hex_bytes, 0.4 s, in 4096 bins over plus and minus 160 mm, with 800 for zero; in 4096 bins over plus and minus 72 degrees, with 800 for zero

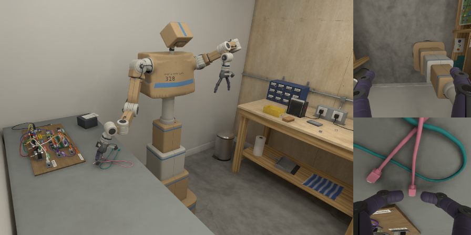R -436 802 1164, -38 92 -13, 31 0 -95, 25, tips 0 -21 130, 0 21 130. L 367 435 1643, 0 100 0, -79 0 -61, 126, tips 0 75 146, 0 -74 147. Base. Camera 814, 2 38 92, 100 -6 0

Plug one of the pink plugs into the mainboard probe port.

82C808854800800800CCA800800800800800800800800800800800800000800800800800800800800800800
